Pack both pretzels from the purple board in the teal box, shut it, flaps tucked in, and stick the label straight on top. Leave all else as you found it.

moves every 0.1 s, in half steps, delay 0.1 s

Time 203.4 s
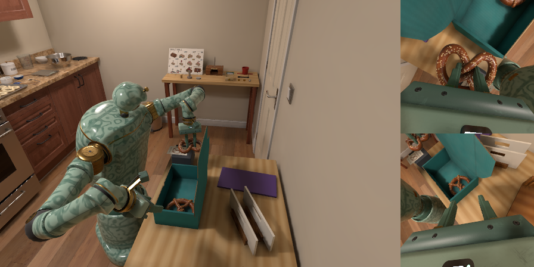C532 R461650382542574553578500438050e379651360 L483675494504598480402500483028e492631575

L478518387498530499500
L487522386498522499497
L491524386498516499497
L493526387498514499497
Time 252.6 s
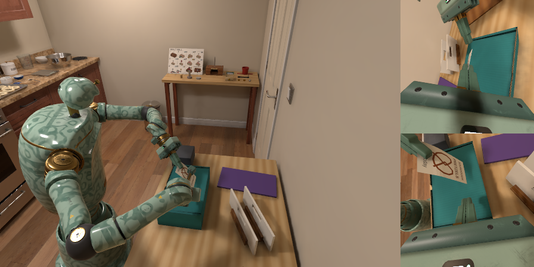C532 R486675417509574567599500487000e419646344 L477666441552556436433573510000e422649542

R508508537 L497536503
R509510546 L486536503
R509510546 L480536503
R509510544 L476536502
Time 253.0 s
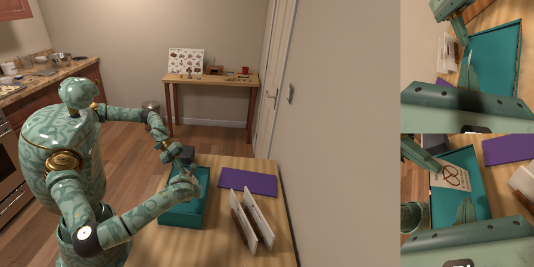C532 R487676423508574567599501487000e422648347 L477672441552555435433574509000e421653543

R509510544 L478538502
R509510544 L482540502
R508508541498500499500 L484540503
R505504527 L490524503
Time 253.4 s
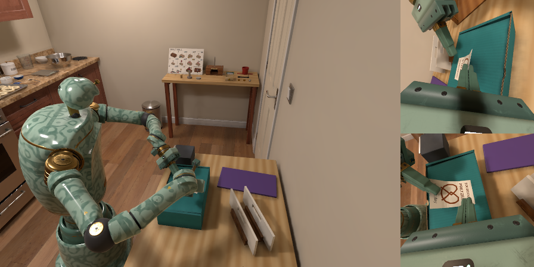C532 R490679434508574567599501487000e429650354 L473681441552555435433574509000e419660545

hold
hold
hold
R502518511
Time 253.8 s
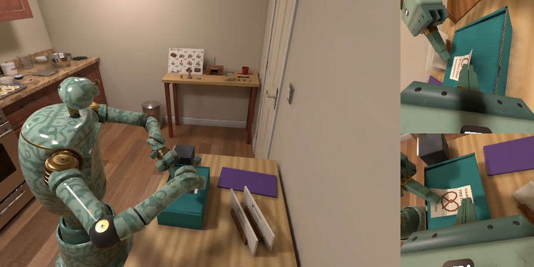C532 R490679436508575566599500487000e430650355 L472684442552555435433574509000e418661545

R505534521
R504536518500502500500
R500528511 L498498499500498500514
R499514504
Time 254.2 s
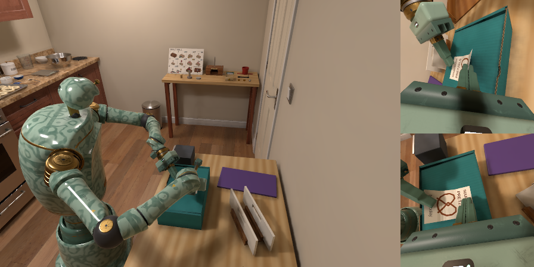C532 R491685439509575566599501486000e431653357 L472684442552555435433574509000e418661545

L498496499
hold
hold
hold
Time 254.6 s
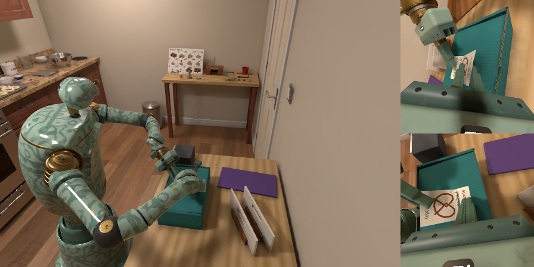C532 R491686440509574566599500486000e430654357 L472683442553555436433574508014e419661545

L498498499
L484496503
L469492503
L462492505
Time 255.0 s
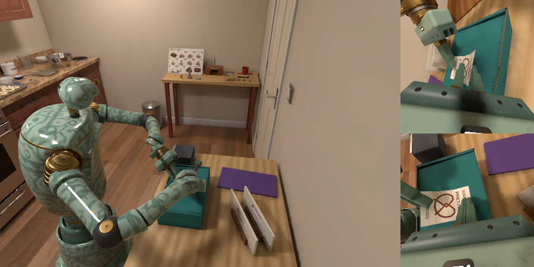C532 R491686440509574566599500486000e430654357 L469683442553555436433574508014e418661546

L460492504
L455492507
L456492505
L471494502
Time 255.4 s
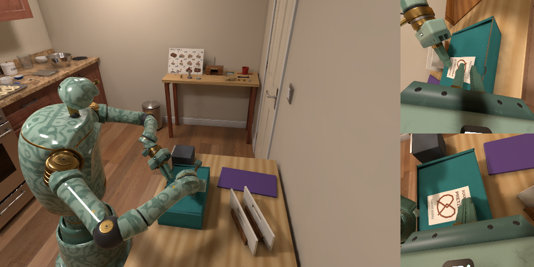C532 R491686440509574566599500486000e430654357 L462681443553555436433574508014e417661549

L491498501
hold
hold
L475516504517508513500
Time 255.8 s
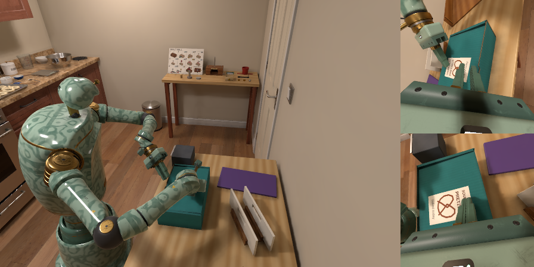C532 R491686440509574566599500486000e430654357 L458680443553555436433574508014e417661550

L455534507531514524500
L464550506531514524500
L486562503522510517486
L504556501512504509500
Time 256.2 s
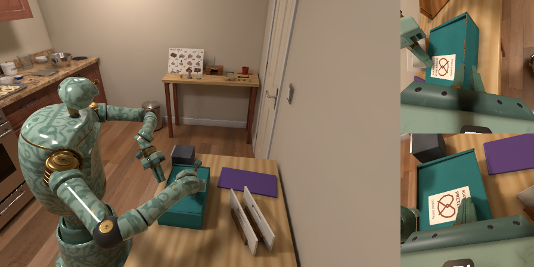C532 R491686440509574566599500486000e430654357 L452689445539573444425561526014e419654548

L511538498505502504500
R496506500 L509520499
R491506501 L508518501
R475506504
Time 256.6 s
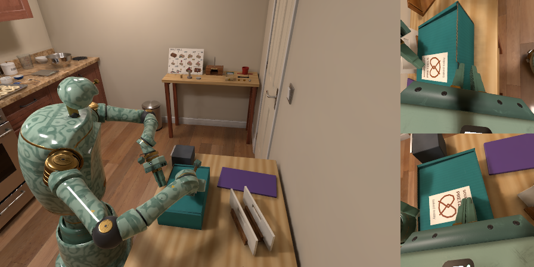C532 R490686440510574566599500486000e430654357 L453694444537574444425560529012e419656546

R457506506
R439508509
R434508512
R434508512
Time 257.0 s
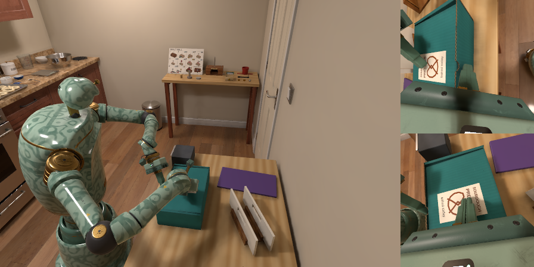C532 R482686441511574566599499485000e427654353 L453696445536576446424558530000e420657546

R436508511
R439508509
R448506508
R466506506
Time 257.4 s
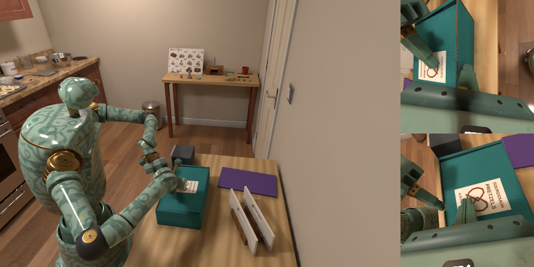C532 R470687443510574566599499485000e422653348 L453696445536576446424558530000e420657546

hold
hold
hold
R496474499 L494464504
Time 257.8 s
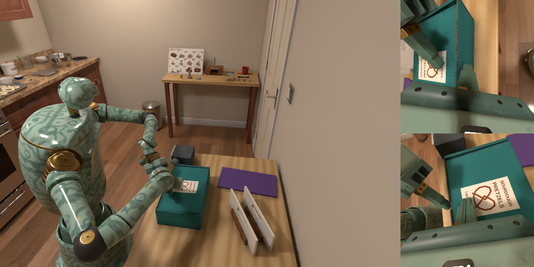C532 R467687443510574566599500486000e421653347 L453696445536576446424558530000e420657546

R496442492 L491430514
R498428470 L490416528
R499438444500500500523 L497420544500500500514
R501452422 L510428559
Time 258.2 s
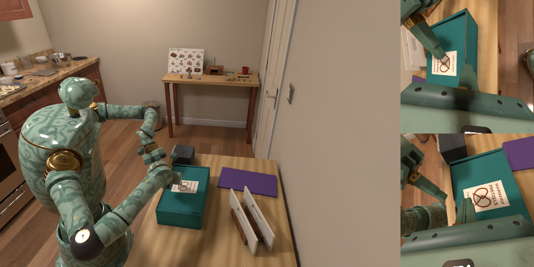C532 R467676439509575566599500486000e420649346 L452682449537576446424558529000e420649549

R500460408500498500540 L522436574500500500536
R499462404500498500529 L525442582
R499464404500500500540 L526442584500500500540
R499464404500500500540 L528442585500500500540
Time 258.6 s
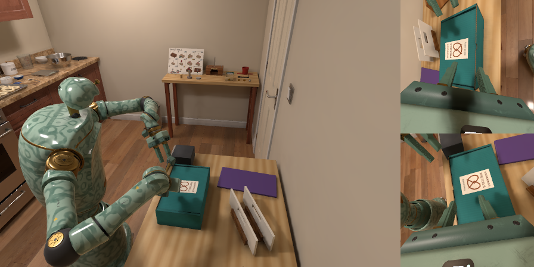C532 R467667419509574566599500486067e409643338 L457669465537575446424558529061e416641561

R499468410500500500528 L527446578500500500534
R499478444 L516466549
R499492478
hold
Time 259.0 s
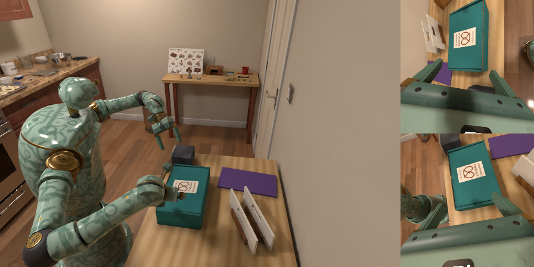C532 R467662405510574566599500486110e400638334 L461660478537575445424558529110e410636571

hold
R497500501
hold
L497500501
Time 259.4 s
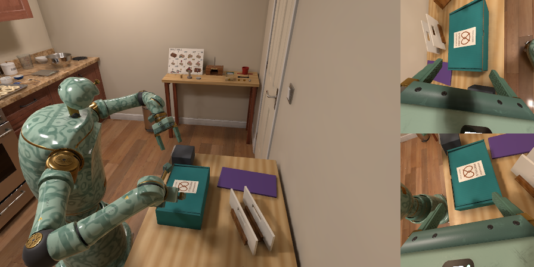C532 R467662405509574566599500486110e401638334 L461660477537575446424558529110e410636571

hold
hold
hold
hold
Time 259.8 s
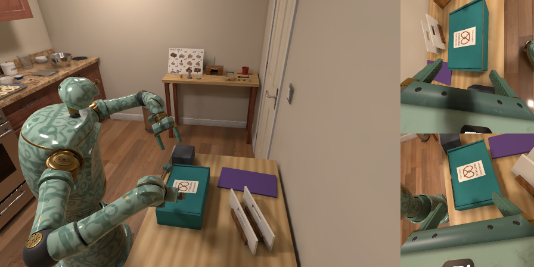C532 R467662405509575566599500486110e400638334 L461660478537575446424558529110e410636571

hold
hold
hold
hold
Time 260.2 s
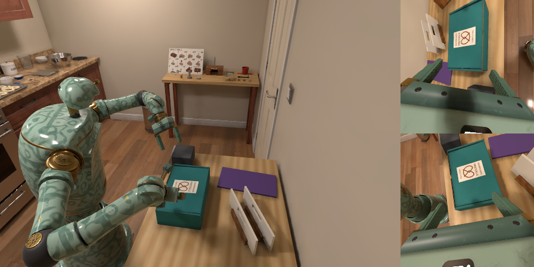C532 R467662405509575566599500486110e400638334 L461660478537575446424558529110e410636571

done
